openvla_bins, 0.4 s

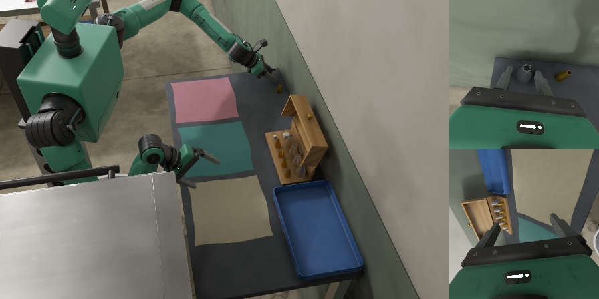R -66 76 1440, 71 36 60, -65 66 37, 110. L 209 -320 1935, 74 37 56, 10 76 -65, 49. Base. Camera 2126, 0 -66 -75

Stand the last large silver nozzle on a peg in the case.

128 128 128 128 128 128 255 129 129 127 128 128 128 103 128 128 128
